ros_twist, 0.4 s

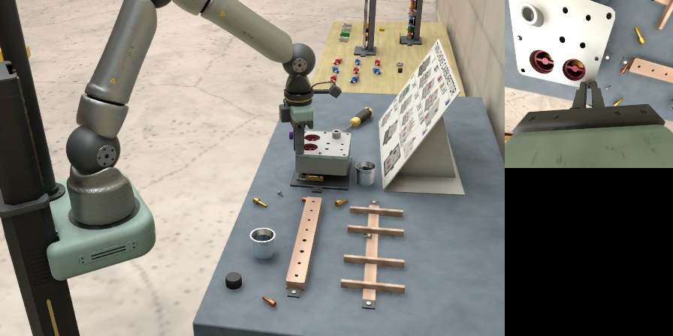R 516 -87 100, 0 1 -100, -32 -95 -1, 9. Base. Camera -150 -1234 746, 37 80 -47, 90 -44 -4

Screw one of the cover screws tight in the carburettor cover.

twist: {linear: {x: 0.001, y: 0.000, z: 0.001}, angular: {x: 0.01, y: 0.00, z: -0.23}}
gripper: {position: 0.000}
cmd_vel: {linear: {x: 0.000, y: 0.000}, angular: {z: 0.000}}
